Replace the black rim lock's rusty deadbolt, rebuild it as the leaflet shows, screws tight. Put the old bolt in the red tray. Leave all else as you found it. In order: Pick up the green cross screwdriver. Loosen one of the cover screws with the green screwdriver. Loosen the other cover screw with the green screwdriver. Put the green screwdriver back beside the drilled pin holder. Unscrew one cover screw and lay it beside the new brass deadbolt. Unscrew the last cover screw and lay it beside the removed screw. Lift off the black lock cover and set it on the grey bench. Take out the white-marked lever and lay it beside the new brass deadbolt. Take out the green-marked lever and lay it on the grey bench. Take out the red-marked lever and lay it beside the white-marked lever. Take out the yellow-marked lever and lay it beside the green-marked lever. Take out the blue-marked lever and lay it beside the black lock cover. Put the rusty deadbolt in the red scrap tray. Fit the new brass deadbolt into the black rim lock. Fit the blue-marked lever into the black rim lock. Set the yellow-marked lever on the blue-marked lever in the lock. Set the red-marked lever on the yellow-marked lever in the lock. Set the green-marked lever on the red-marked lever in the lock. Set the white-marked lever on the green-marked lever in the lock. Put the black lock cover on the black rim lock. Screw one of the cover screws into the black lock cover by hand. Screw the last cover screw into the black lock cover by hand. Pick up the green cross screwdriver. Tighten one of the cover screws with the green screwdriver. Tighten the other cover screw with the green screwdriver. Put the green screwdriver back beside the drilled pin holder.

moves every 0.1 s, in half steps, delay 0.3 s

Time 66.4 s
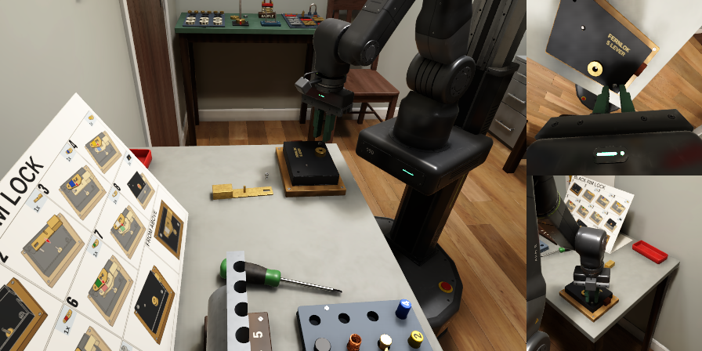C536 R538606440500600500430500571018e586470451

R500506500500500500497
R500514500
R500518500
R502516500
R502508500
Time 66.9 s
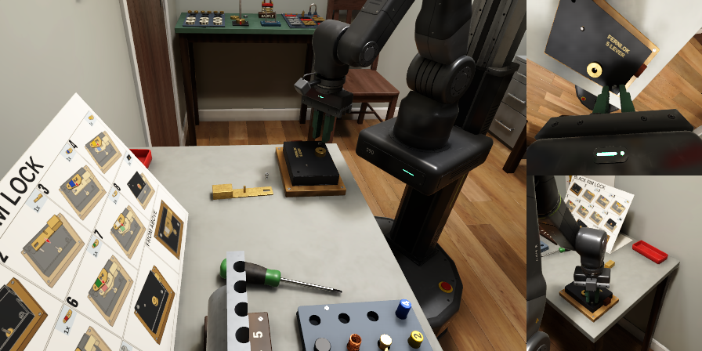C536 R538608440500600500430500571018e585470450

R502502500
hold
R500500500500500500491
hold
hold
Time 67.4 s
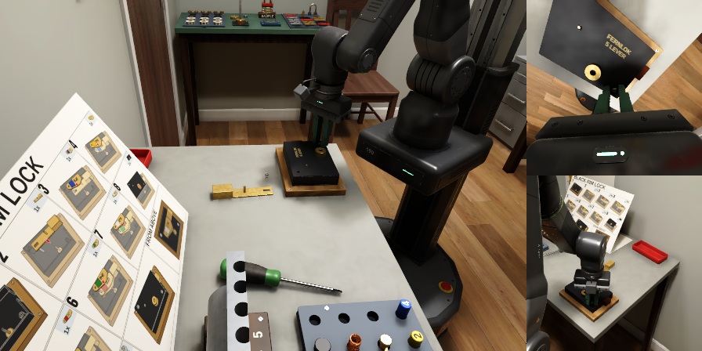C536 R538610440500600500430500571015e583471448

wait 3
R500500500500450500500
R500500500500400500500
R500500500500384500500
R500500500500382500500
R500500500500380500500
